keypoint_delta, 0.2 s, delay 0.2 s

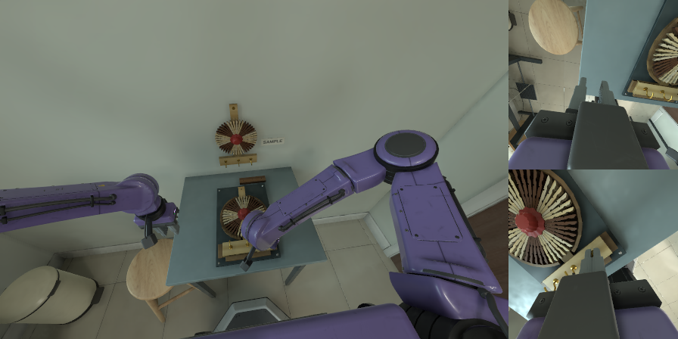R 34 602 226, 9 96 25, 94 0 -35, 3. L -269 531 229, 0 100 1, 99 0 13, 27. Base. Camera 1462, 0 73 68, 100 0 0

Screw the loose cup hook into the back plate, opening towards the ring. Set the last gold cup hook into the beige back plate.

R500503500467500511533500486 L500500500 B500500500
